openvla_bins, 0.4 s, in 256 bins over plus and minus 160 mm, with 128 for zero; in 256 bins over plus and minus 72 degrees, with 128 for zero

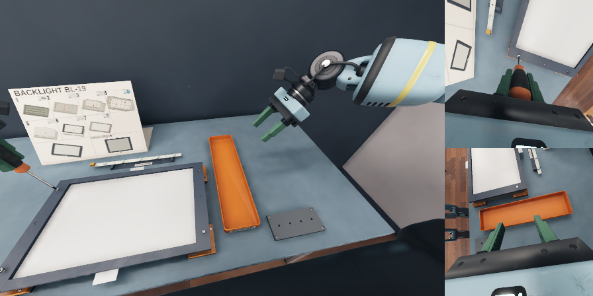R 119 -55 454, -63 62 46, -18 -70 69, 62. L -550 35 385, 1 71 71, 27 68 -68, 29. Base. Head -10 45. Camera 494, 0 -71 -70

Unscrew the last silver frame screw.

128 128 128 128 128 128 145 129 126 130 128 191 191 0 128 128 128 128 128
